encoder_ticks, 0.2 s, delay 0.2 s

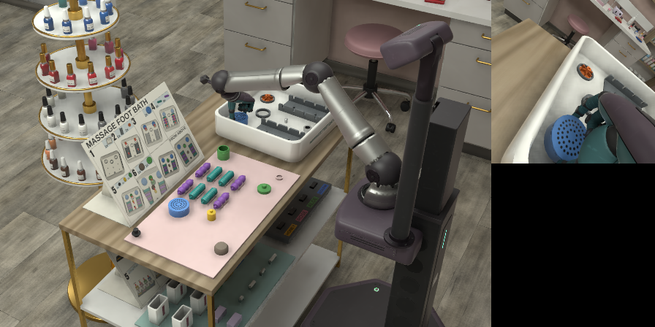R joints 16 55 25 55 -58 83 109, 677 -166 56, 0 0 -100, -10 -100 0, 40, tips 12 10 124, 17 85 126, 6 45 63, -10 43 56, -22 42 51. Torso joints 549. Base. Camera -449 1700 1474, 41 -69 -60, -86 -51 0
2232,2674,2330,2679,1390,2987,3283,40,12,10,124,17,85,126,6,45,63,-10,43,56,-22,42,51,549,0,0,2048

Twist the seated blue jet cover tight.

2226,2693,2336,2642,1392,3032,3311,25,23,26,123,15,69,125,6,44,62,-10,42,56,-22,42,51,549,0,0,2048
